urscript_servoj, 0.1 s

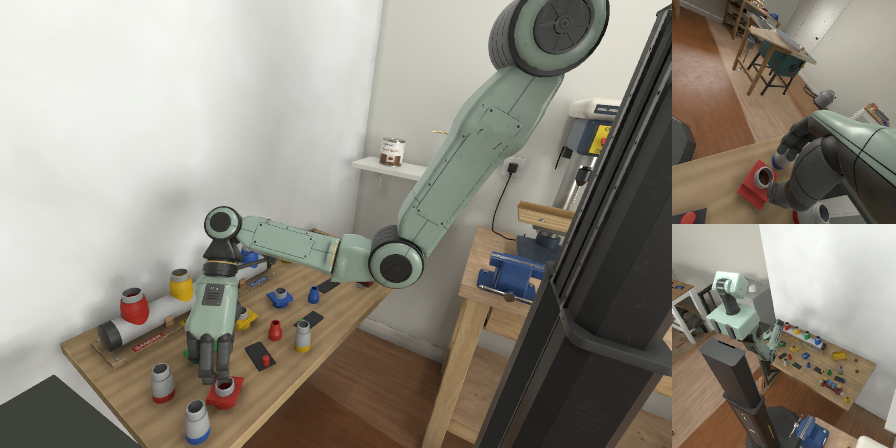R joints -16 15 83 37 -103 -95, 471 234 107, 0 1 -100, -46 89 0, 47, tips 20 23 148, 31 89 150, 8 89 149, -14 48 79. Torso joints 799. Base. Camera 120 588 610, 35 -85 -38, -90 -41 10
servoj([-0.2776, 0.2557, 1.4443, 0.6542, -1.7913, -1.6583])
rq_move(151)
set_thumb([0.020, 0.023, 0.148])
set_index([0.031, 0.089, 0.150])
set_middle([0.008, 0.089, 0.149])
set_ring([-0.014, 0.048, 0.079])
set_torso([0.799])
set_base([0.000, 0.000, 0.0000])

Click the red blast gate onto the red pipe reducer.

servoj([-0.2899, 0.2876, 1.3938, 0.6395, -1.8297, -1.7257])
rq_move(150)
set_thumb([0.020, 0.022, 0.148])
set_index([0.031, 0.090, 0.150])
set_middle([0.009, 0.090, 0.149])
set_ring([-0.014, 0.049, 0.079])
